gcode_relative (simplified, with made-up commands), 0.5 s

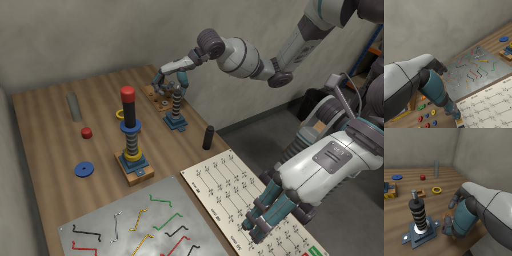R 477 -443 58, 28 23 -93, 71 -71 4, 14, tips 24 34 134, 26 82 135, 8 54 93. L 584 143 256, 0 0 -100, -100 0 0, 119, tips 21 13 152, 30 -130 154, 6 -130 154. Base. Camera 874 216 644, -46 -56 -69, -83 55 11

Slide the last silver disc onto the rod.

T1 G91 G1 X-10.2 Y-10.1 Z-13.4 A1.4 B-2.0 C-18.1 S18.9
T1 M100 (thumb) -0.1 1.0 -2.0
